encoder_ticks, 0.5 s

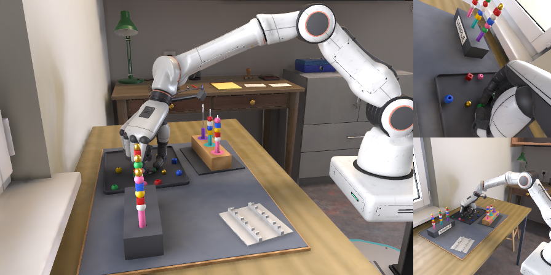R joints 3 39 74 24 64 -101, 757 93 16, 0 0 -100, 51 86 0, 0, tips 25 50 155, 26 81 157, 9 62 103, -14 57 92, -30 56 83. Torso joints 329. Base. Camera 623 981 427, -2 -94 -33, -100 2 0
2081,2496,2895,2316,2775,902,0,25,50,155,26,81,157,9,62,103,-14,57,92,-30,56,83,329,0,0,2048

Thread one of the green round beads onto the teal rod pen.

2092,2412,2945,2295,2778,961,0,25,54,153,26,78,156,9,61,94,-14,58,84,-30,58,76,329,0,0,2048
